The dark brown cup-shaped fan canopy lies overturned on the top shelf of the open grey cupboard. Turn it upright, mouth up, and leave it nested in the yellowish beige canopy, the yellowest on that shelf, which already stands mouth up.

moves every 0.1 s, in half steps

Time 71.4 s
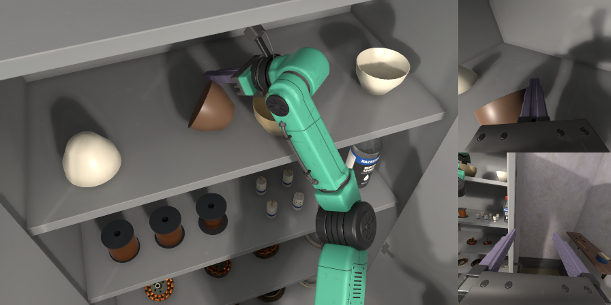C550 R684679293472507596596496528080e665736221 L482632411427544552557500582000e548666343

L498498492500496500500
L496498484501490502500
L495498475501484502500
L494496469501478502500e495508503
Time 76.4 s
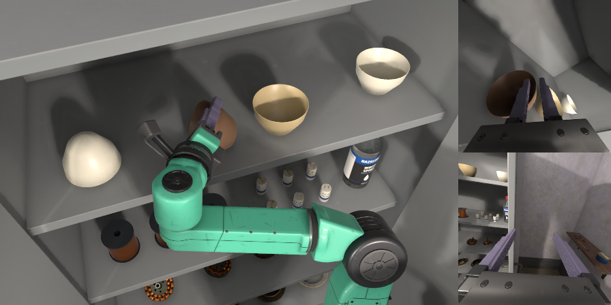C550 R684679293472507596596496528080e666736221 L487625382516520597559419508020e547639318

hold
hold
hold
hold
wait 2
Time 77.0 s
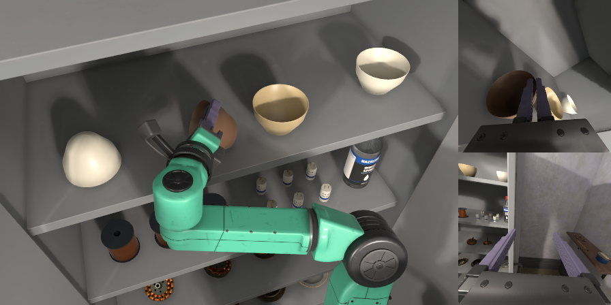C550 R684679293472507596596496528080e666736221 L487625382516521597559419508006e547639318

L498488496501500502500
L498478496501500506500
L503468496504502516500
L509464495505502527500
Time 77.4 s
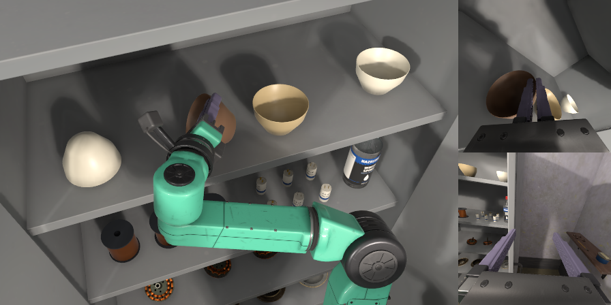C550 R684679293472507596596496528080e666736221 L488621382515520597565425506006e546639317

L519470494509500541500
L528478494511500553500
L534484495509502559500
L534486495506502561500
